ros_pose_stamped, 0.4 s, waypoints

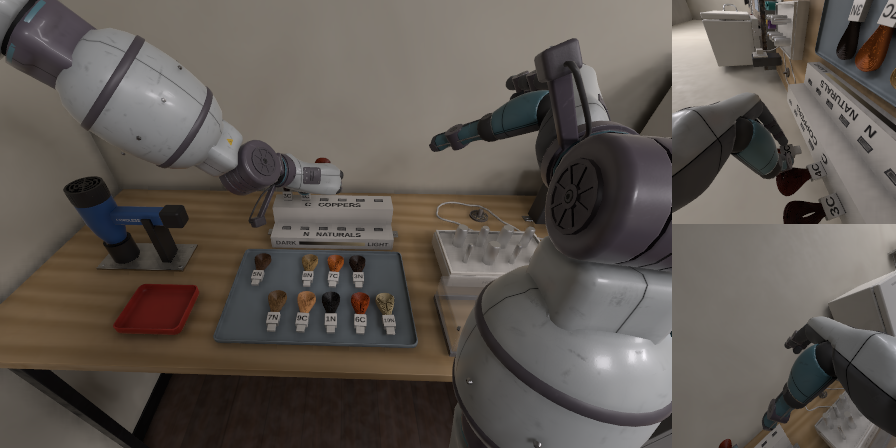R 672 25 402, 62 68 -39, 79 -52 33, 119, tips 21 -14 152, 30 130 154, 6 130 155. L 799 335 146, 77 34 -54, -41 91 -1, 7, tips 22 -39 152, 24 -77 154, 9 -55 79. Camera 226 36 541, 71 32 -63, 42 -91 0
right_pose: {position: {x: 0.6724, y: 0.0246, z: 0.4017}, orientation: {x: -0.688, y: -0.471, z: -0.536, w: 0.129}}
right_gripper: {position: 0.1190}
right_thumb: {thumb_x: 0.0213, thumb_y: -0.0136, thumb_z: 0.1519}
right_index: {index_x: 0.0299, index_y: 0.1296, index_z: 0.1536}
right_middle: {middle_x: 0.0057, middle_y: 0.1303, middle_z: 0.1545}
left_pose: {position: {x: 0.7995, y: 0.3352, z: 0.1464}, orientation: {x: -0.188, y: 0.856, z: 0.098, w: 0.472}}
left_gripper: {position: 0.0070}
left_thumb: {thumb_x: 0.0217, thumb_y: -0.0387, thumb_z: 0.1523}
left_index: {index_x: 0.0236, index_y: -0.0767, index_z: 0.1543}
left_middle: {middle_x: 0.0086, middle_y: -0.0554, middle_z: 0.0789}

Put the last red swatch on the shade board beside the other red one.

right_pose: {position: {x: 0.6730, y: 0.0247, z: 0.4020}, orientation: {x: -0.689, y: -0.470, z: -0.537, w: 0.127}}
right_thumb: {thumb_x: 0.0212, thumb_y: -0.0135, thumb_z: 0.1519}
left_pose: {position: {x: 0.8003, y: 0.3334, z: 0.1364}, orientation: {x: -0.198, y: 0.854, z: 0.088, w: 0.474}}
left_gripper: {position: 0.0000}
left_thumb: {thumb_x: 0.0233, thumb_y: -0.0494, thumb_z: 0.1494}
left_index: {index_x: 0.0249, index_y: -0.0667, index_z: 0.1513}
left_middle: {middle_x: 0.0086, middle_y: -0.0554, middle_z: 0.0788}
